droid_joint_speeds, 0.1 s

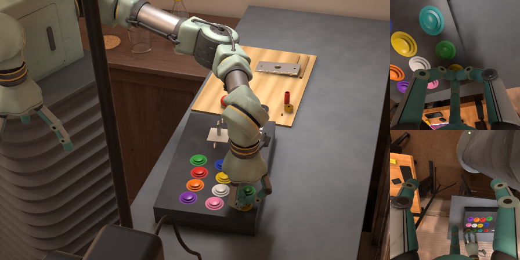R joints 103 42 -71 138 -107 125 146, 305 -170 274, 0 0 -100, 0 100 0, 142, tips 0 -82 147, 71 41 147, -71 41 147. L joints 77 19 -78 64 -141 112 45, 613 132 66, 0 0 -100, 79 61 0, 0, tips 0 8 133, 7 -3 134, -7 -3 134. Torso joints 410. Base. Camera 1208 -625 1022, -55 57 -61, 74 67 -5

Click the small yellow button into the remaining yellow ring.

[0.00, 0.00, -0.02, -0.03, -0.02, 0.00, -0.04, 0.00, 0.000, 0.000, 0.000, 0.000, 0.000, 0.000, 0.000, 0.000, 0.000, -0.10, -0.04, 0.00, -0.13, -0.01, -0.13, -0.02, 1.00, 0.000, 0.000, 0.000, -0.012, 0.008, -0.017, 0.000, 0.000, 0.000, -0.001, 0.000, 0.000, 0.00]
